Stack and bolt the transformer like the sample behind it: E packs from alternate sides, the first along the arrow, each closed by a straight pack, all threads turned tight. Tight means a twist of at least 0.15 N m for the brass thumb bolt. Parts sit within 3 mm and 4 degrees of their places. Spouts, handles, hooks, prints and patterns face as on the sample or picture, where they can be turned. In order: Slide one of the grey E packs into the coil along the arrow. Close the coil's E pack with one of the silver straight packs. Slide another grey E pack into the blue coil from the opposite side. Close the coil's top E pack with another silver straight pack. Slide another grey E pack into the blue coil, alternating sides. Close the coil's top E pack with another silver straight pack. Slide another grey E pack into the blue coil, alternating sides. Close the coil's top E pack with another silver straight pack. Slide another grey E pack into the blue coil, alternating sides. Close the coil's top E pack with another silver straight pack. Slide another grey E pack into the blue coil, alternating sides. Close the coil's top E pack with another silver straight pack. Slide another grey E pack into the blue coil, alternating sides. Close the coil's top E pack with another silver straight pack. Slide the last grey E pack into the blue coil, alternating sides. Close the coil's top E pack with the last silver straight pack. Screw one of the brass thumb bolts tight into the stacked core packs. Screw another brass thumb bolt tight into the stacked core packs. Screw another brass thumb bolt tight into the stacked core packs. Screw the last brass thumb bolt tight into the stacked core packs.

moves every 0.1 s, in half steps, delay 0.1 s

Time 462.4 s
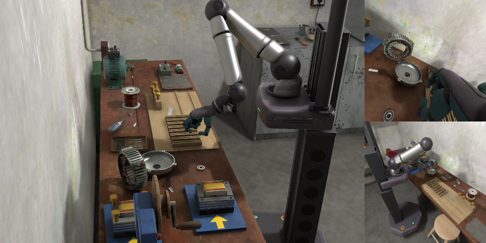C527 R515715637477597493403478510014t518526606i517567607m506543574r490540566l479539560e536606694

R467502649488484497500e666458617
R467504649490480492500e666470598
R468506651492478488500
R467508649496480486500
R469510648499484487500
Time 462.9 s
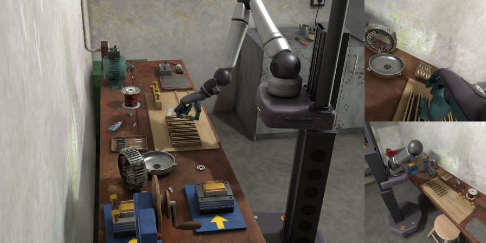C527 R506716670484597483401483499014t517526607i517568608m506543574r490540566l479539560e570598720

R468508647502490486500
R467506645505494487500
R467502643510500489500
R468500642514506492500
R468498640515512493500
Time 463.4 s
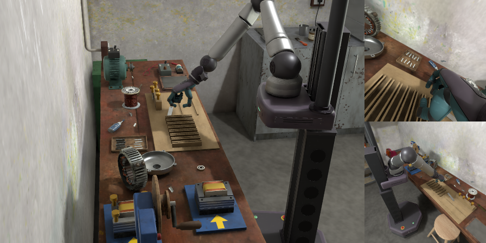C527 R499718703494599486401493493014t517526607i517568608m506543574r490540566l479539560e586603729

R468500640515516495500
R468502640516518497500
R468508636515516500500
R471536619512514501500
R478570596509510500500
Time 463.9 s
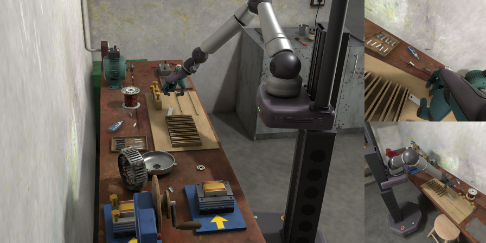C527 R491719735496600497400496504014t517526607i517568608m506543574r490540566l479539560e584606730

R487594559504508500500
R495598527
R500578504
R502554499
R502526499
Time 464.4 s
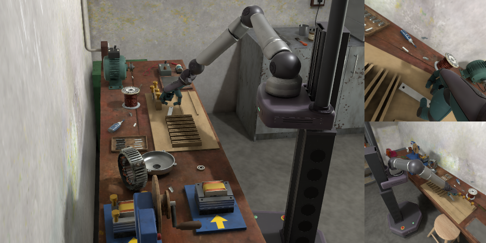C527 R488738745496600500400496508014t517526607i517568608m506543574r490540566l479539560e579622737

hold
hold
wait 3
R502498495
hold
hold
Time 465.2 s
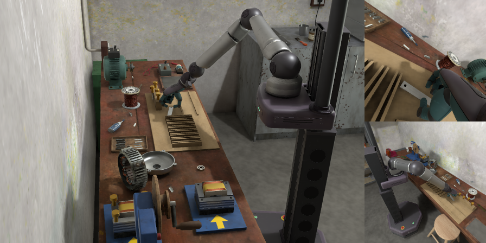C527 R488740745496600500400496508014t517526607i517568608m506543574r490540566l479539560e578625737

hold
R501516497
R500532496
R502542495
R501536497
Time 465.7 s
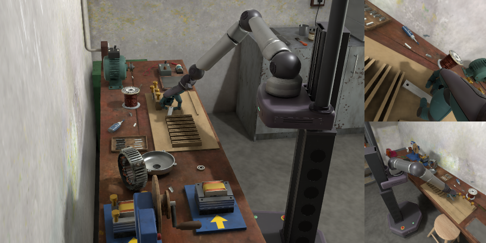C527 R488744745496600500400496508014t517526607i517568608m506543574r490540566l479539560e578627738

R503524497
hold
hold
R502502499
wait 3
Rt501504501i500495500
R502504499
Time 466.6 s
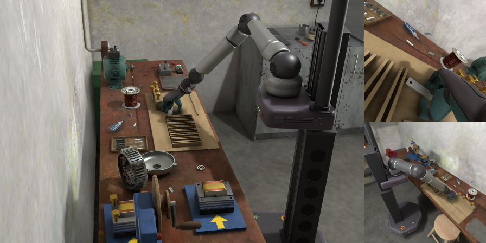C527 R488747744496600500400496508014t517527606i517568608m506543574r490540566l479539560e577631739

Ri501495500
Rt500503500i500495500
Ri500495500
Rt500499501i500499500
Rt501502499i501496498m500500499r500500499l500500499
Rt501507497i502493496m500500497r500500497l501500497
Rt501510496i502490495
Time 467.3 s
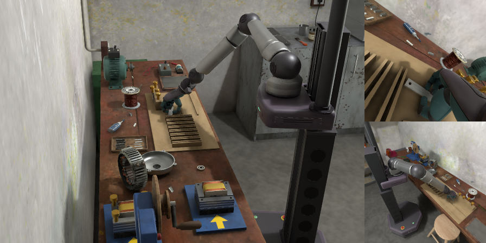C527 R488747744496600500400496508007t517530606i518561608m506543574r490540566l479539559e577631739

Rm500500497r500500497l501501497
Rt501511496i502487494m500500497r500500497l501500497
R501502497m500500497r500500497l500500498
Rm500500497r500500497l500500498
hold
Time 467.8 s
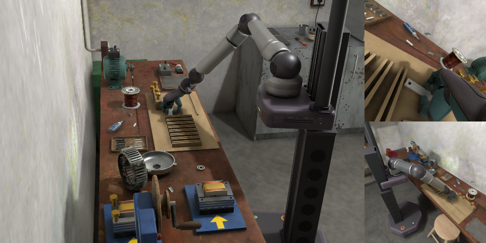C527 R488747745496600500400496508006t518531606i519561608m506543569r490540561l479539555e577631739

R504502498t501511495m500500497r500501497l500501498
hold
Rm500500497l500501498
Rm500501498r500501499
R502500499
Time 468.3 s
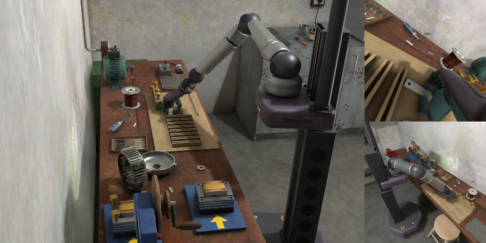C527 R488747744496600500400496508006t518531606i520561608m506543564r490541557l478541552e577631739

R502494499
R501480497m500501499r499501499l500501499
R501452497
R501420497
R503388497500496500500
R504370489500492500500
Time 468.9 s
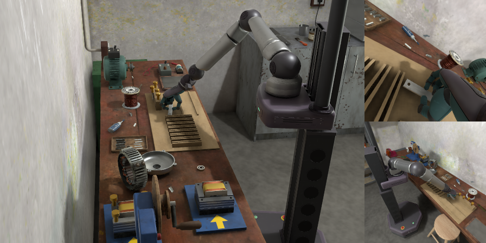C527 R488741744496600500400496508007t518531607i520561609m506545563r490542556l478542551e578625737

R508374459500484500500
R513394423499478498500
R517434384499472498500
R521466363501470497500
R523490349501466497500
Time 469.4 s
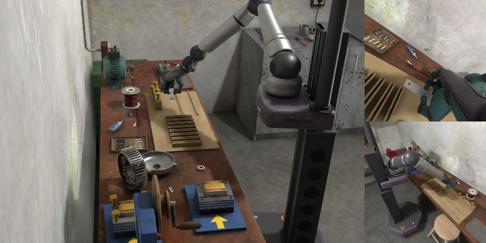C527 R490716733496600500400496496007t518531607i520561609m506545563r490542556l478542550e585607731

R522496347499464498500
R524498346499462498500
R522498347499462498500
R524498346501460497500
R522498347501460497500
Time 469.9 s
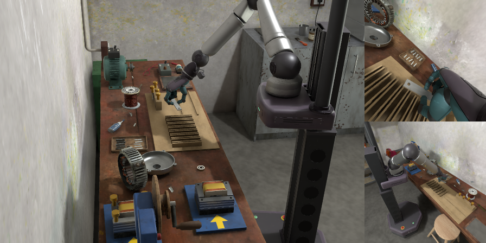C527 R495715700498600499405498468007t518531607i520561609m506545563r490542556l478542551e580600725

R524498346501458497500
R524498346499458498500
R524498346499456498500
R522498347501456497500
R522498347502456499500
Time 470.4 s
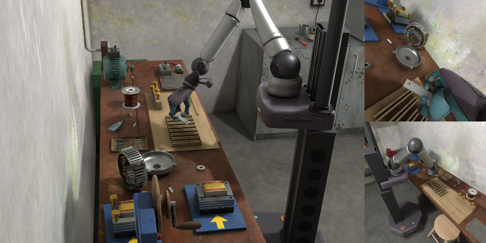C527 R500715665500600500420500440007t518531607i520561609m506545563r490542556l478542551e567596716

R525498348502456499500
R525498348502456499500
R525498348501456497500
R522498347501458497500
R523498349499458498500
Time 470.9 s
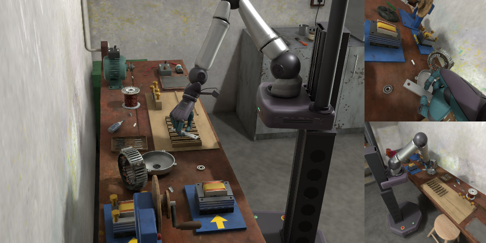C527 R505715631501600502445502416007t518531607i520561609m506545563r490542556l478542551e550594699

R525498348500458500500
R525496348500458500500
R525496348503460501500
R523498349502462499500
R523498349502464499500
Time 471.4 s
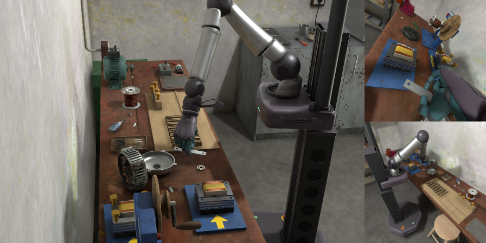C527 R511715597501600504475504403007t518531607i520561609m506545563r490542556l478542551e536597677

R524496350500466500500
R525496352501468502500t502511494r500501500
R524498357501472502500
R522508371500476500500
R519520392500480500500
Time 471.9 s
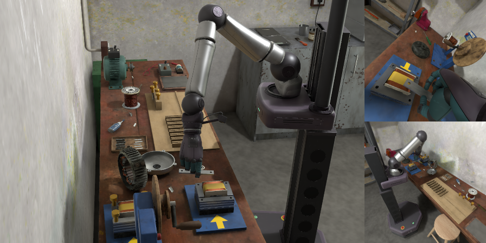C527 R516715563500600506501506400007t519531607i520561609m506545563r490543556l478542550e528604653

R512528431500486500500
R506528466498490501500
R503518492
hold
R501500502
